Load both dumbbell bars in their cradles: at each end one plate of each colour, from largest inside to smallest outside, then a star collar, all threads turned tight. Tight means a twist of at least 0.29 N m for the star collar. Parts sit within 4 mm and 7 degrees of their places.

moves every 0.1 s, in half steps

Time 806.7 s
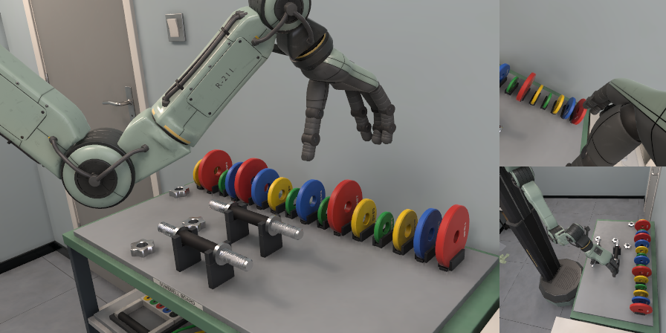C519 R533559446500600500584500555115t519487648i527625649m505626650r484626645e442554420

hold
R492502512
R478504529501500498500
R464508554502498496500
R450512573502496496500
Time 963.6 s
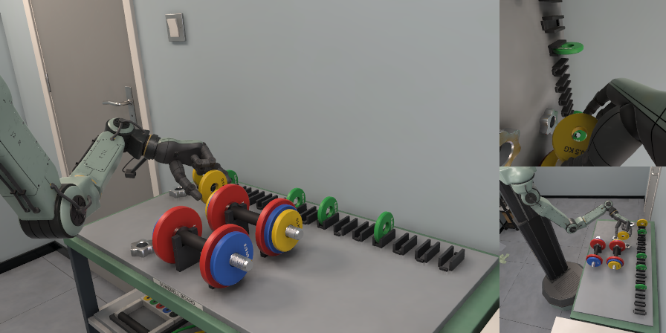C519 R466610537561560448569492572054t521506649i520605650m508554576r487551568e401586458

R422498425
R423498421
R425498422
R424498424
R424500424
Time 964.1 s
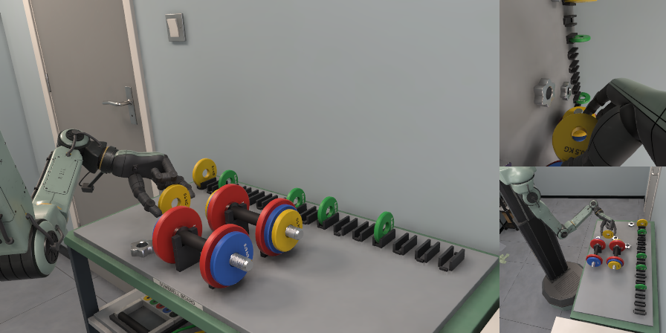C519 R445609516561560448569492572055t521506649i520605650m508554576r487551568e394595438

R435506429
R457514438498502499500
R483522453
R505528469
R510522485
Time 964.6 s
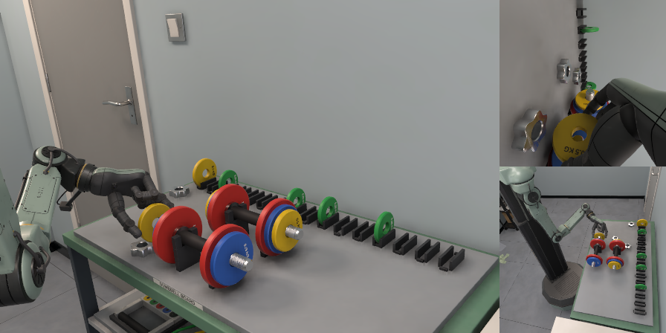C519 R437615501561559448569492572055t521506649i520605650m508554576r487551568e393598424

R505510494
hold
hold
R508496493
R519496485
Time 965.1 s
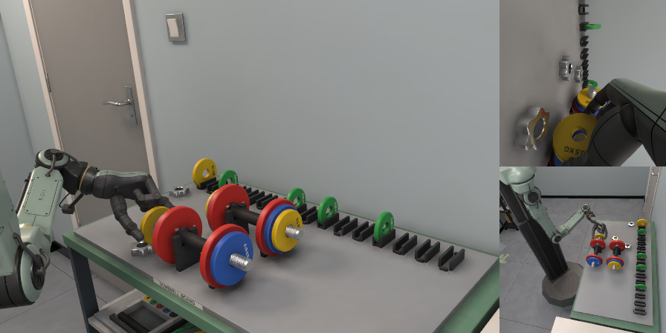C519 R438616499561559447569492572055t521506649i520605650m508554576r487551568e394598423

R525498477
R527498473
R528498471t499546492
R527498473
R517496484
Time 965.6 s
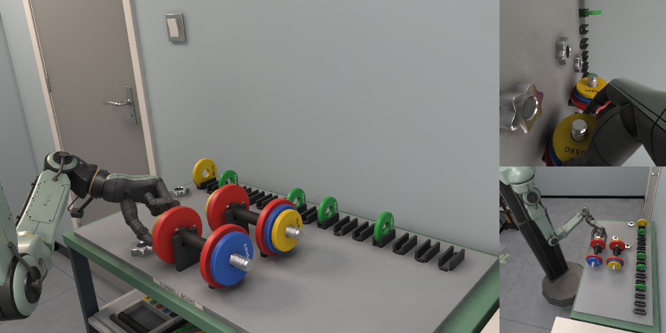C519 R445616493561559447569492572054t520506649i520605650m508554576r487551568e395599415

hold
R501498498
hold
R502500496t500535496i503465496
Rt500512500i501488500
Rt500499500i499500500
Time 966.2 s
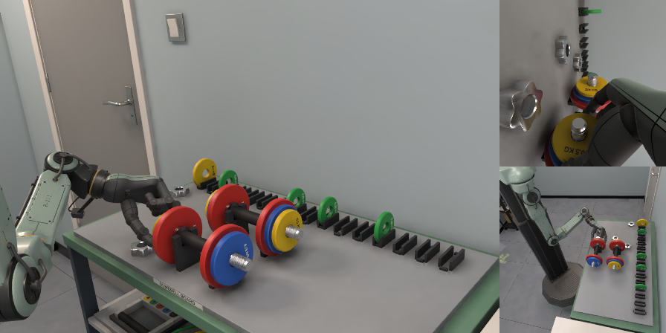C519 R446615492561559447569492571056t521505649i521606650m508554576r487551568e395599415

Ri499501500
Rt499500500
Rt499500500i500501500
Rt498498500i499503500
Rt498495500i499507500m500499504r500499503
Rt498492500i499511500m500499507r500498507
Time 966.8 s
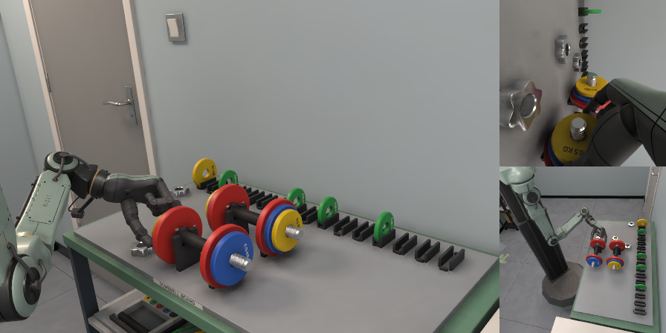C519 R446615492561559447569492572065t520499649i520612650m508553578r487551569e395599415

Rt498490499i499512499m500500507r500497508
Rt499494500i499506500m500500507r500498508
Rt500499500i500499500m500499506
R496498503t501503501m500499505r500500503
R492488507i500497500
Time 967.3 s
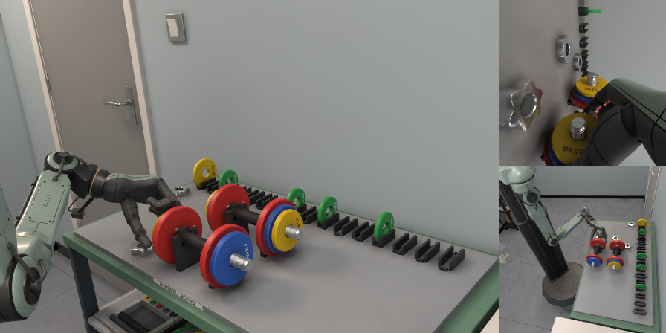C519 R446615492561559447569492572073t519493649i520618650m508552588r487548579e395599415

R488474514t500502500m500500502r500500501
R486454529503500504500
R486444545505500507500
R498460571512500515500
R511482593518498522500
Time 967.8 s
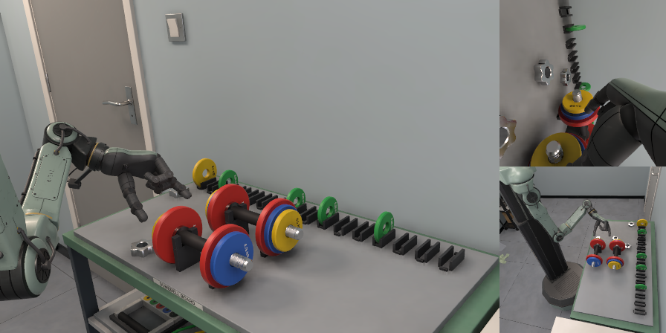C519 R443605506556568452570493571070t519495649i520617650m508552590r487548579e394597427

R517492600521498524500
R518496601523498525500
R518496598525498526500
R518494598525498526500
R518496598525498526500
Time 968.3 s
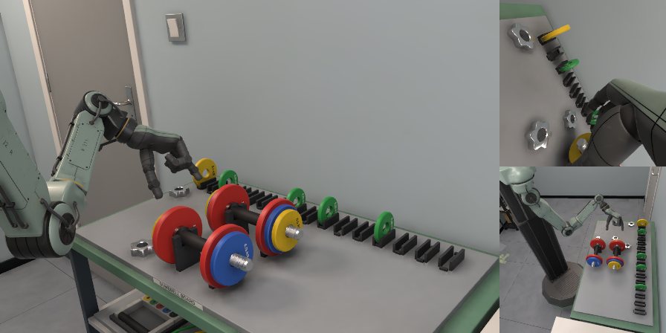C519 R447604534537587469570495571070t519495649i520617650m508552590r487548579e399591449

R518498601525498526500
R518498601525498526500
R518496598525498526500
R518498598525498526500
R518498598525498526500
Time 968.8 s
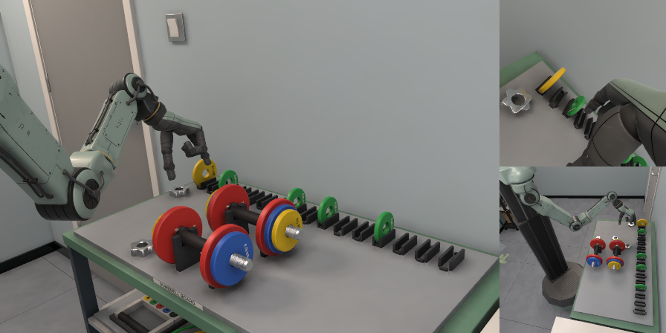C519 R450604560517598486570498571070t519495649i520617650m508552590r487548579e407581466

R519500599525498526500
R519500599525498526500
R518502598525498526500
R518508594523500525500
R513526576521500520500
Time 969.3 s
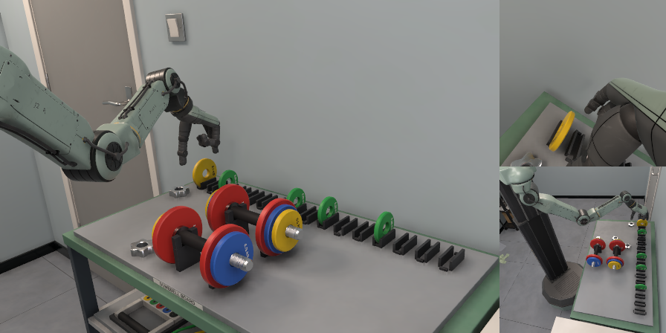C519 R455605591491599508570501572070t519495649i520617650m508552590r487548579e417567480

R511544555517500515500
R505558530511500510500
R503560513
R499556502
R498544499
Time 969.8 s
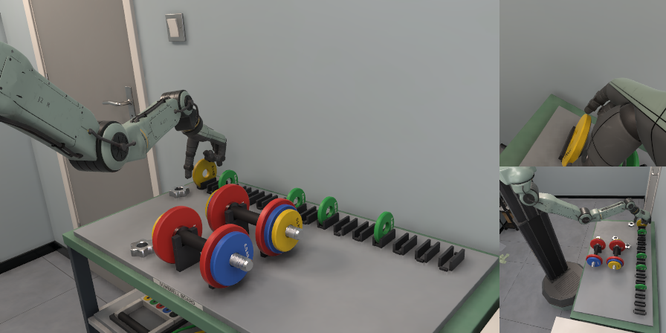C519 R455619597485598514569501572070t519495649i520617650m508552590r487548579e419564483

R498526499
R501510498
R501502498
hold
Rt500502500i500497500
Rt500505500i500494500
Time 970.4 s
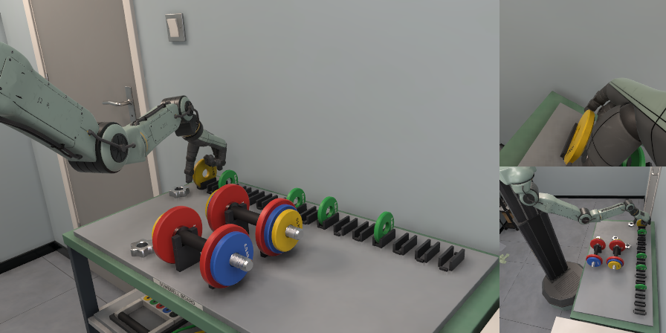C519 R455621597485598514569500572068t519496649i520615650m508552590r487548579e419564482

Rt500508500i500491500
Rt500510500i500490500
Rt500511500i500490500
Rt500511500i500499500
Rt500507501i500491501m500500499
Rt501523499i502474499m500500497r500501497
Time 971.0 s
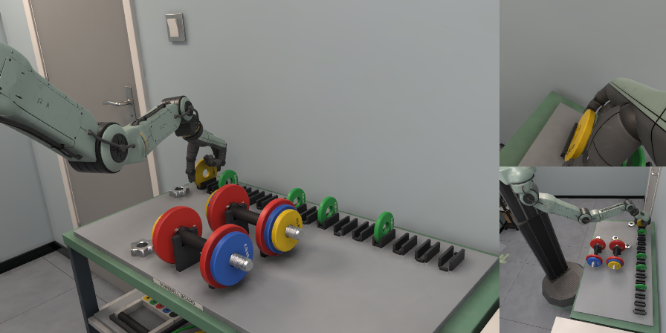C519 R455621597485598514569500572055t519506649i519608650m508552589r487548579e419564482

Rt502537496i504457495m500499496r500500496
Rt503542494i505455493m500500496
Rt503543493i505455492m500500496r500500497
Rm500500496r500500497
Rm500500496r500500497
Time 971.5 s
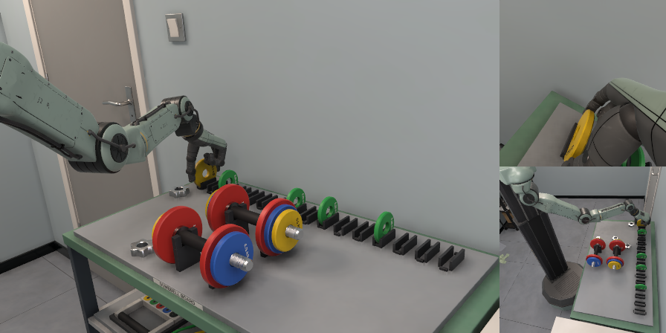C519 R455621597485598514570500572053t520507649i520606650m508552583r487548574e419564482

Rt502543493m500500496r500501497
Rm500500496r500501497
hold
Rm500501497r500501497
R498498499
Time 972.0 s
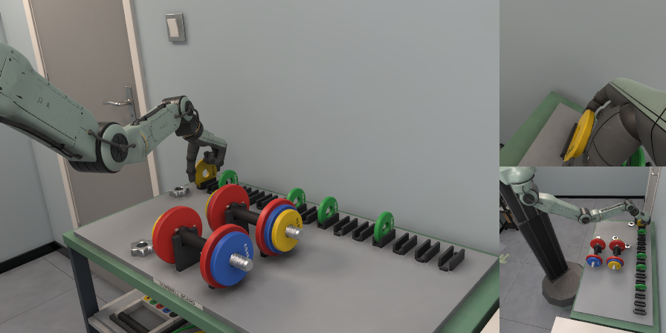C519 R456621597485598514570500572053t519507649i520606650m508552578r487550570e419564482

R498488499
R500472500t503543493m500501499r500502499
R503440499
R504416493503500499500
R506412474505500498500
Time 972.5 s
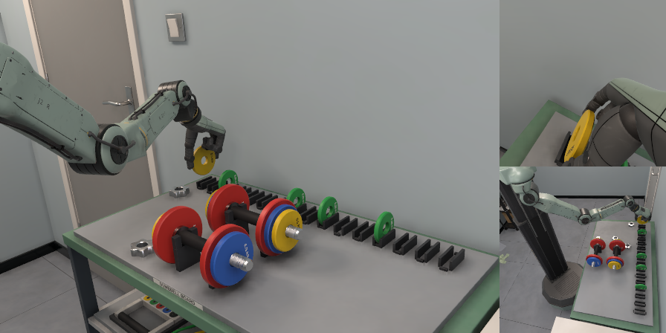C519 R456608596486598515570499572054t519507649i521606650m508554576r487552568e419565482

R510426454508498497500
R513434444509498496500
R516432437509500496500
R517426430509500496500
R518424424510498494500
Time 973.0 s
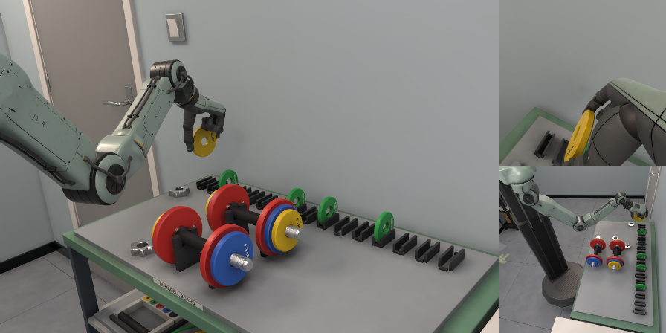C519 R460590579490596524569489572054t519507649i521605650m508554576r487552568e419575470

R521426419510500494500
R523436411509500496500t504544493i503456492
R524448404506500496500
R526464399
R527476397501500498500
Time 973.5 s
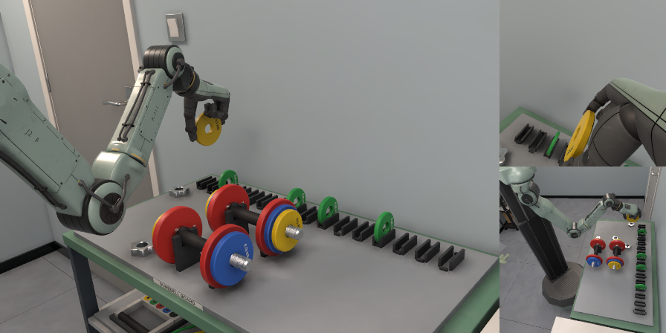C519 R466577557494595531569481570054t520507649i519605650m508554576r487552568e421584456

R529488394499502497500
R527496393
R527498393496502500500
R529498394
R529498394496502498500
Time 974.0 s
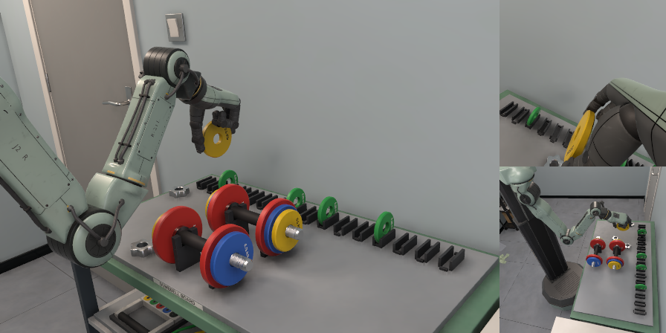C519 R474576528496595530570481569054t520507649i519605650m508554576r487552568e421590441

R529498394496502498500
R528496391496502498500
R528496391
R529498394496502500500
R529498394496504500500
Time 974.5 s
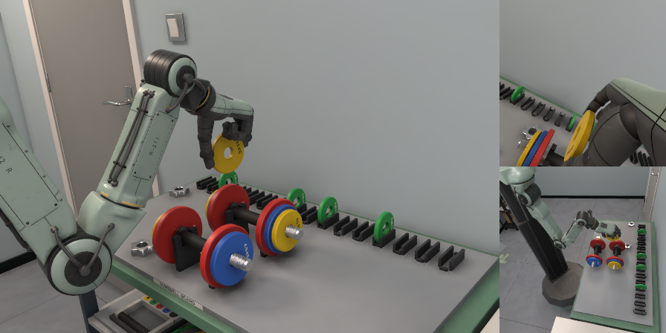C519 R482575499498596529571481568054t520507649i519605650m508554576r487552568e421594427

R527498393
R527498393496502498500
R529498394496502498500
R529498394496502498500
R529498394
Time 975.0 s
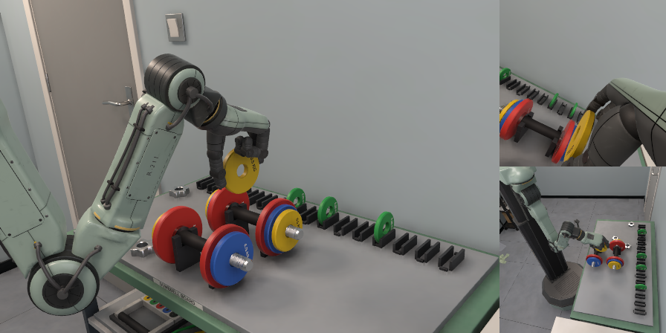C519 R490576467501596527572481567054t520507649i519605650m508554576r487552568e421595416

R529504394496502500500t502544493
R529522398495502502500
R524544412493500505500
R518570437491498509500
R513592466489496512500
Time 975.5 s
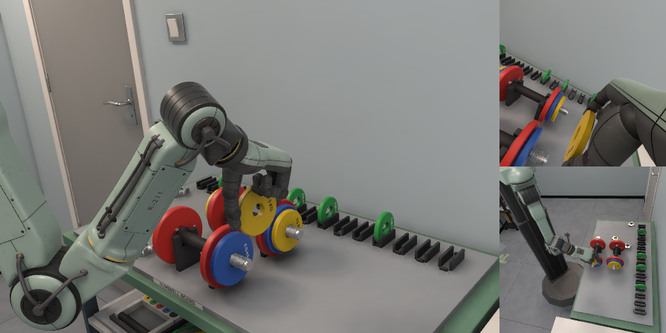C519 R496588444495598522572488568054t520507649i519605650m508554576r487552568e419596409

R507602486490494515500
R501600498491494513500
R496582507493496510500
R489562512495498506500
R484544514
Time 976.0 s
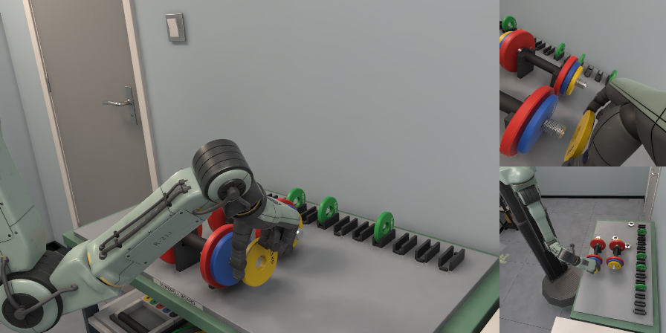C519 R495612445484598515570500572054t520507649i519605650m508554576r487552568e412598409

R483530516
R488514510t501544493
hold
hold
hold
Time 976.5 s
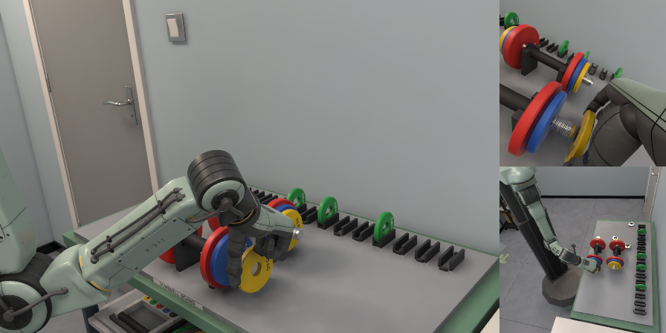C519 R493615446485598515570500572054t518507649i519605650m508554576r487552568e407598410

R492494507
R483494516
R477496524
R472496529
R469496531500498500500
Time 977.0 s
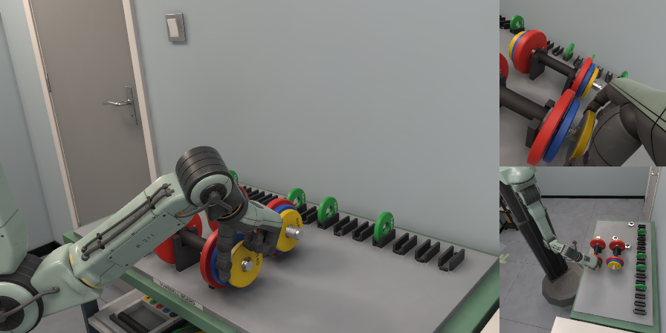C519 R487615452485598514570500572054t518507649i519605650m508554576r487552568e403599410

R470496528
R482496518
hold
hold
R498498499t504533497i504466497
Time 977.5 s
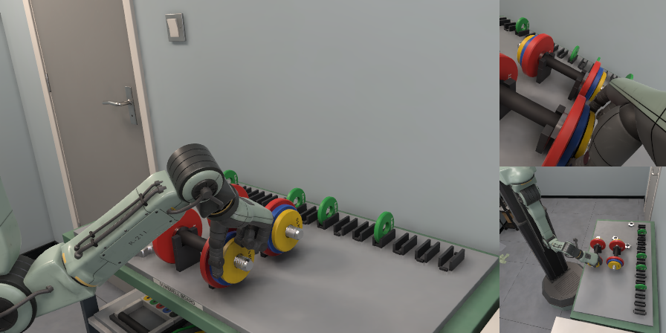C519 R484615455485598514569500572054t516507649i518605650m508554576r487552568e400599410

Rt501511500i501488500
Rt500499500i499500500
R500498500i500501500
Rt501500500
Ri501501500
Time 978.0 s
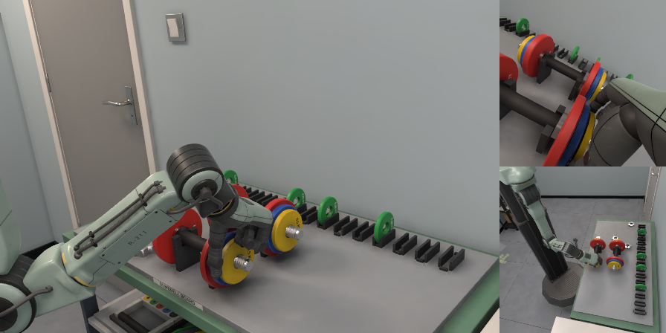C519 R484615455485598515569500572058t516504649i517608650m508554576r487552568e400599410

Rt501498500i501502500
Rt501494500i501507500m500499504r500498503
Rt503490500i502511500m500499507r500499506
Rt503491500i502511500m500500507r500499506
Rt502497500i501504500m500500507r500499507
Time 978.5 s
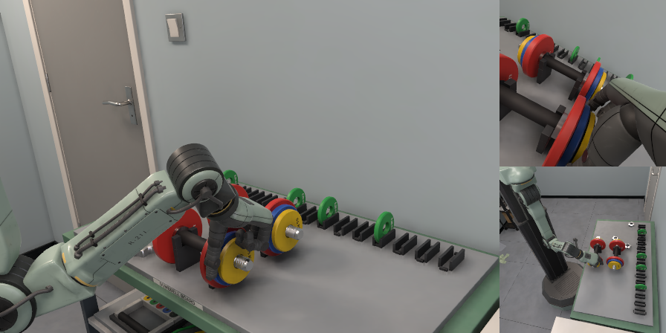C519 R484615455485598515569500572074t519494649i520621650m508553583r487550574e400599410

Ri500498500m500500506r500498505
R500500500i500496500m500499505r500498505
Rt500501500
R500498500m500500502
R505486494
